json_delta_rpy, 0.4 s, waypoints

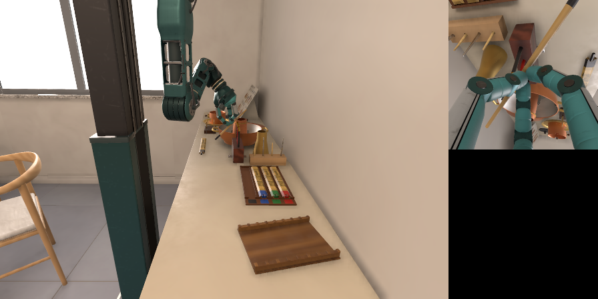R 260 224 217, 25 28 -93, -74 67 0, 2, tips 0 -3 151, 11 6 155, -11 6 155. Base. Camera 161 -778 460, 7 93 -35, 100 -7 1

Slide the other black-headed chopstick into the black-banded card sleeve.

{"arm": {"position": {"x": -75.9, "y": 12.3, "z": -70.3}, "rotation": {"roll": -8.0, "pitch": 7.9, "yaw": 17.3}, "grip": 0.00, "thumb": {"thumb_x": 0.0, "thumb_y": 13.0, "thumb_z": -7.8}, "index": {"index_x": -9.0, "index_y": -5.0, "index_z": -5.0}, "middle": {"middle_x": 10.2, "middle_y": -6.4, "middle_z": -5.6}}}
